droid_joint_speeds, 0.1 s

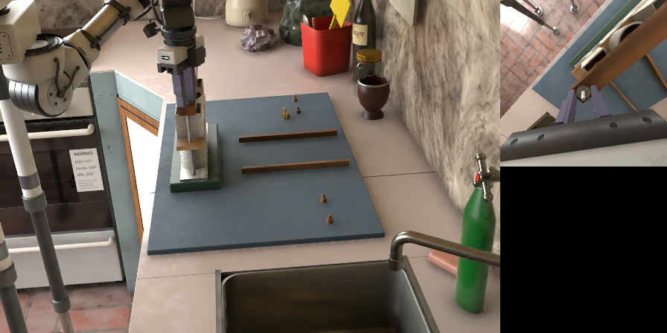R joints -54 112 63 125 -124 -98 -48, 558 -97 224, 0 0 -100, 51 86 0, 27. Torso joints 671. Base. Camera 641 -1421 767, 3 88 -48, 100 -6 -6

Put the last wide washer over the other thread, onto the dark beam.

[0.00, 0.00, 0.00, 0.00, 0.00, 0.00, 0.00, 0.68, 0.000, 0.000, 0.000, 0.00]
